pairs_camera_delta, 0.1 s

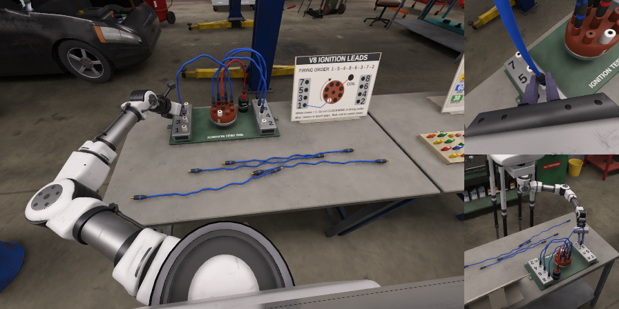R -228 -201 781, 29 -9 95, 92 31 -25, 15. Base. Head -6 52. Camera 612, 0 -62 -79

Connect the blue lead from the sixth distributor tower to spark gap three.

position x=+0 y=+6 z=+8 rotation rx=-0.5 ry=-0.3 rz=+0.2 grip=-15 | base forward=+0 left=+0 turn_left=+0.0
